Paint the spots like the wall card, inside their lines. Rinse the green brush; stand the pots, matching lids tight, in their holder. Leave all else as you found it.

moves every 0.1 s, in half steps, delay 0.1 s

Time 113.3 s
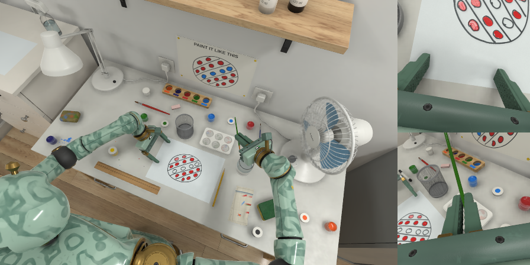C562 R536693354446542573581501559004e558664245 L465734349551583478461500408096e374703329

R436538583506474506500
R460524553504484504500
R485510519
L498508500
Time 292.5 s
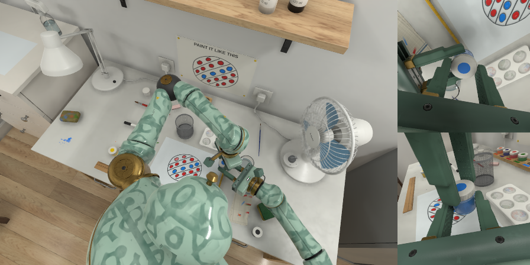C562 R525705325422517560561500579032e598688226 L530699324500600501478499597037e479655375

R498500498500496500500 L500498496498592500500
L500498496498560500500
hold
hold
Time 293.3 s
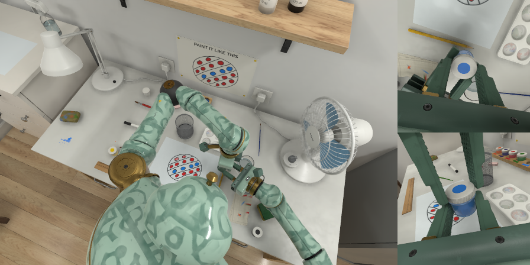C562 R525705326423517561562500578031e598688226 L530699324500600500527500596037e480659375

hold
hold
hold
hold
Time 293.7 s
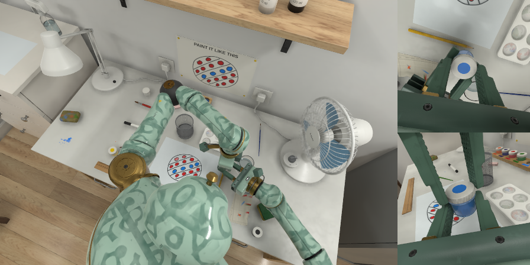C562 R525705326423517561562500578031e598688226 L530699324500600500527500596037e480659375

hold
hold
hold
hold
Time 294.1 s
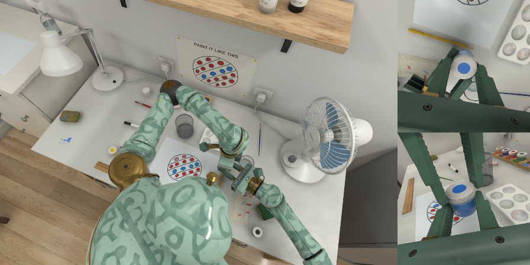C562 R525705326423517561562500578031e598688226 L530699324500600500527500596037e480659375

hold
hold
hold
hold
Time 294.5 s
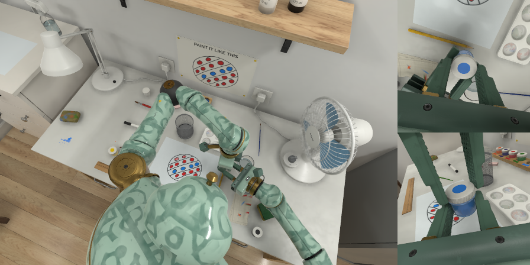C562 R525705326423517561562500578031e598688226 L530699324500600500527500596037e480659375

hold
hold
hold
hold
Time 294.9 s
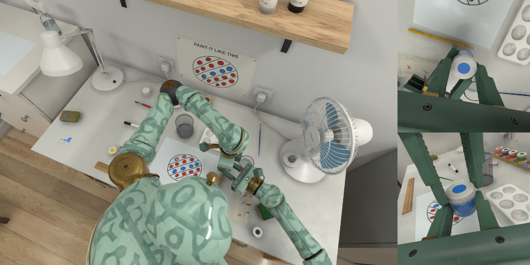C562 R525705326423517561562500578031e598688226 L530699324500600500527500596037e480659375

hold
hold
hold
hold
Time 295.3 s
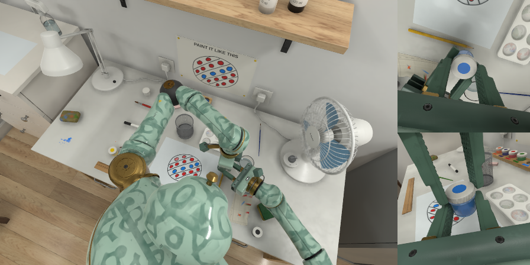C562 R525705326423517561562500578031e598688226 L530699324500600500527500596037e480659375

hold
hold
hold
hold
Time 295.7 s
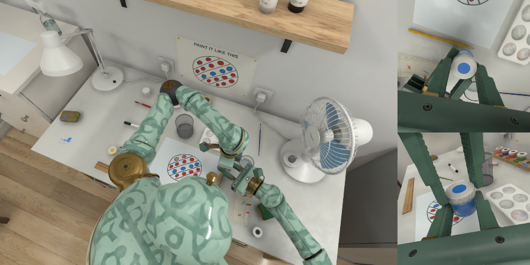C562 R525705326423517561562500578031e598688226 L530699324500600500527500596037e480659375

hold
hold
hold
hold
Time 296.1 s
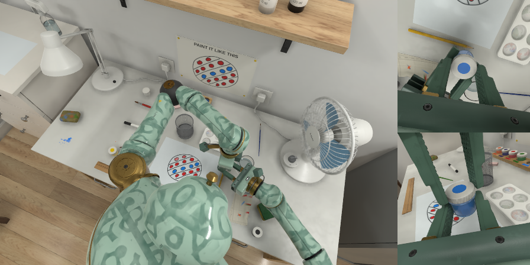C562 R525705326423517561562500578031e598688226 L530699324500600500527500596037e480659375

hold
hold
hold
R500498498500496500533
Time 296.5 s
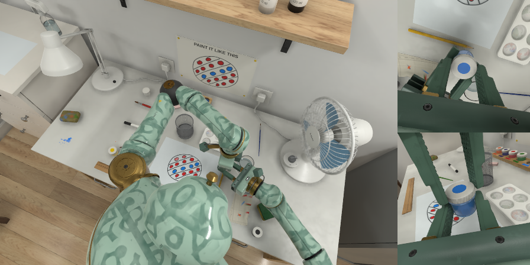C562 R525705325423517561562500578031e598688226 L530699324500600500527500596037e480659375

hold
hold
hold
L498498500
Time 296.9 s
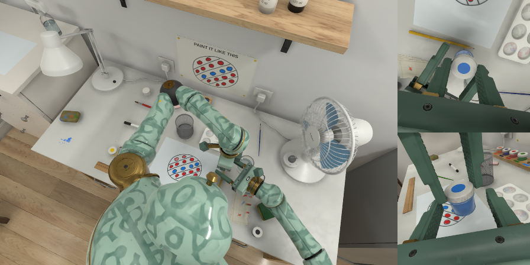C562 R525705325422517560561500579064e598688226 L530699324500600500529500596037e481659375

L481490514
L458476531
L458482551500472500500
L475500566500432500500
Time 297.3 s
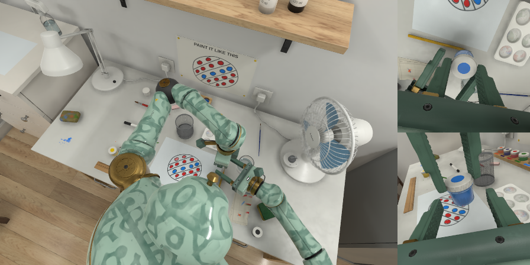C562 R525705325422517560561500580064e598688226 L524696329500600500527500596037e471657378

R500500500 L490512575500410500500e437500511
L492514577502404500500
L492512579502404502500
L492510577502406500500
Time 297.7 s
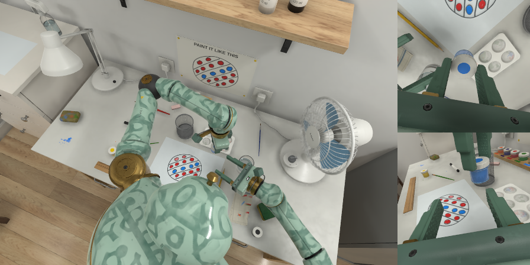C562 R525705326422517560561500579064e599688226 L522699345500600500462500592037e457656380

L492514577502406500500
L492514577502406502500
L492512577502404502500
L492512577502404500500
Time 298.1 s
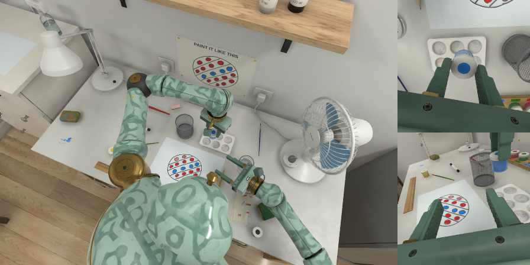C562 R525705325422517560561500579064e599688226 L520701362499600499410500544037e449655380

L490514577502406500500
L490514577502406500500
L492512579502404500500
L492512577502406502500
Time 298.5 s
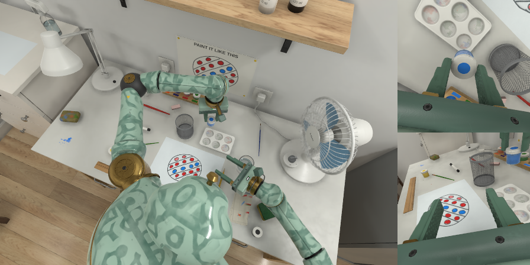C562 R525705325422517560561500579064e599688226 L518705379500600499403500474037e445656379

L492514577502406502500
L492512577502406500500
L492512579502404500500
L492512579502404502500
